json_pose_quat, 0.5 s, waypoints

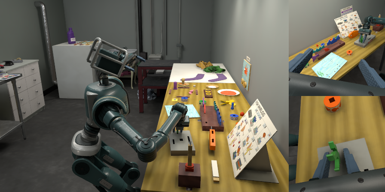R 428 -161 50, 7 55 -83, 99 -14 -1, 32. L 253 327 341, 69 -67 -27, -71 -55 -44, 110. Base. Camera 116 -1461 709, 9 94 -32, 99 -11 -3
{"right": {"position": [0.428, -0.161, 0.050], "rotation": [0.193, -0.724, -0.625, -0.218], "gripper": 0.032}, "left": {"position": [0.253, 0.327, 0.341], "rotation": [0.092, 0.648, -0.466, 0.595], "gripper": 0.110}, "base": [0.000, 0.000, 0.000]}

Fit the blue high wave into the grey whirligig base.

{"right": {"position": [0.428, -0.161, 0.062]}}
